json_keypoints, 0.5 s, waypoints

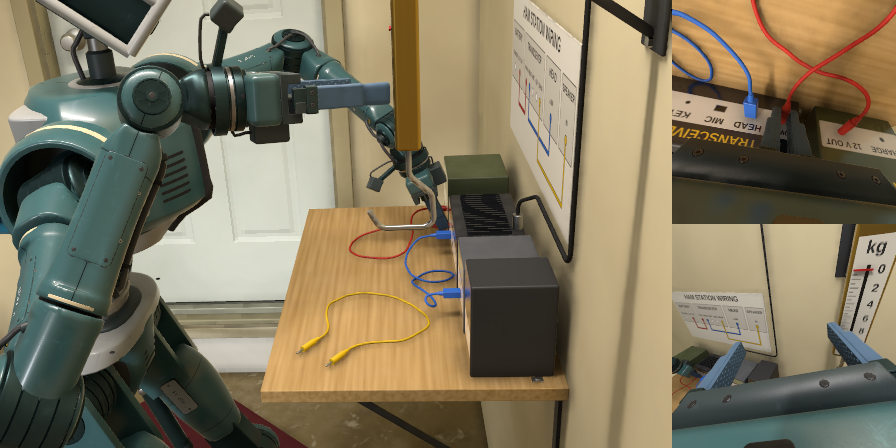R 418 -293 467, 93 37 -7, 37 -91 17, 110. L 530 297 54, 39 0 -92, 0 100 0, 10. Base. Camera 468 -1053 655, -10 91 -40, 99 8 -6
{"right": {"points": [306.4, -336.9, 475.2, 393.3, -233.5, 456.0, 442.0, -352.1, 477.5]}, "left": {"points": [482.8, 296.7, 164.7, 530.1, 311.7, 54.4, 530.1, 282.1, 54.4]}, "base": [0.0, 0.0, 0.000]}

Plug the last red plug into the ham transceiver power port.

{"right": {"points": [305.7, -337.1, 475.3, 392.6, -233.7, 456.1, 441.3, -352.3, 477.6]}, "left": {"points": [482.1, 296.3, 164.7, 529.3, 321.3, 54.4, 529.4, 271.7, 54.4]}, "base": [-0.2, 0.0, 0.000]}
